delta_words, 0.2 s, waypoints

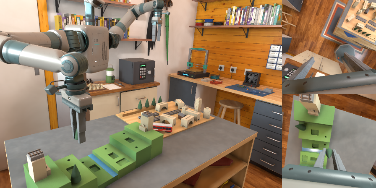R -207 358 622, 1 100 1, -70 -1 72, 28. L 123 35 1612, 0 100 0, -35 0 -94, 128. Base. Camera 470, 1 29 96, 100 -4 0

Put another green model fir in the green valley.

R left 15 down 6 near 45 cw 1 close 27 L right 0 tipaway 0 B500500500
